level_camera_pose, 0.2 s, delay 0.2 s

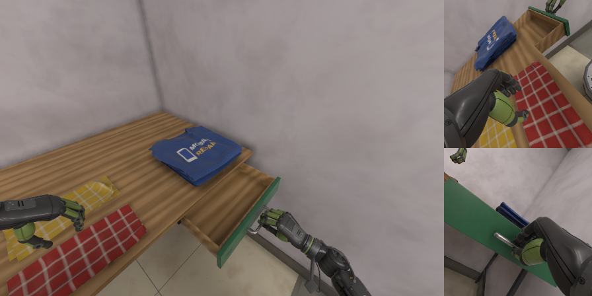R 150 582 337, -65 53 55, -41 -85 33, 3, tips 15 39 124, 21 57 126, 4 58 125, -13 58 122, -28 52 109. L -386 413 210, -1 100 0, -67 -1 -75, 44, tips 15 -18 124, 21 -76 125, 4 -77 125, -12 -77 121, -28 -79 109. Base. Head 0 36. Camera 1295, 0 59 81, 100 0 0
R538646334435553555459415533003t500500500i500500500m500500500r500500500l500500500 L403603303499600500433499425044t500500500i500500500m500500500r500500500l500500500 B500500500 E500500

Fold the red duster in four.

R539645333435553555459415533000t506537478i498474488m501489494r501492497 L404603302499600500433499425044 E500501
